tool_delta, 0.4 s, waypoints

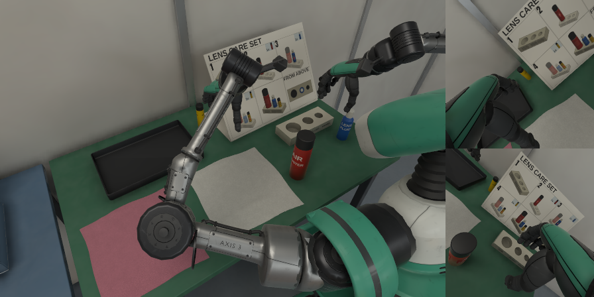R 287 473 635, 0 100 0, -61 0 80, 65, tips 15 9 125, 21 88 126, 4 90 125, -12 91 122, -27 92 108. L 0 486 605, 0 100 0, 40 0 -92, 96, tips 15 12 123, 21 -106 124, 4 -106 125, -13 -107 122, -28 -104 102. Base. Camera 707, -2 71 70, 100 3 0

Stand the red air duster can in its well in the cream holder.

R598501543500501482506t500495499i500502499m500500500r500500500l500500500 L500500500500500500500 B500500500
